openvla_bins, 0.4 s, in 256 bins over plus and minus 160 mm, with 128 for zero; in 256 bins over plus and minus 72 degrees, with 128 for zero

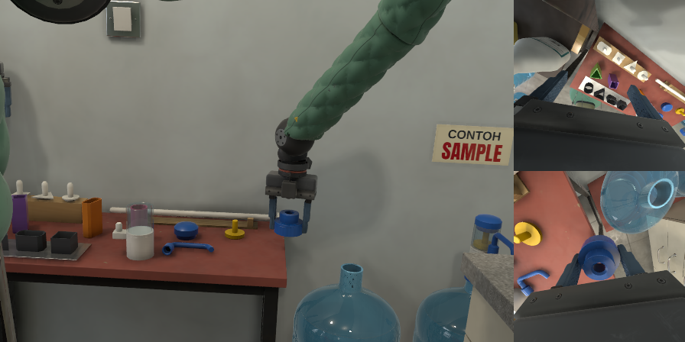R 73 125 1130, -5 97 24, 98 10 -20, 64. L -670 -144 1187, -5 97 24, 95 -3 31, 110. Camera 1238, 5 -97 -24

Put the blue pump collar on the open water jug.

198 133 152 128 128 128 126 128 128 128 128 128 128 255
